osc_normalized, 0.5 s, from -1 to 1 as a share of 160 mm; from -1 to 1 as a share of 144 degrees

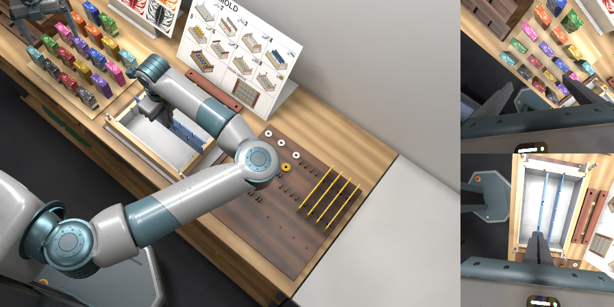R 516 -164 196, 0 -1 -100, 98 -20 0, 3. L 599 307 223, 0 0 -100, 64 -76 0, 128. Camera 45 -619 1379, 36 19 -91, 47 -88 0

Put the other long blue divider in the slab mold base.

[0.025, 0.170, -0.304, 0.000, 0.000, 0.000, 1.00, 0.000, 0.004, -0.001, 0.000, 0.000, 0.000, -1.00]
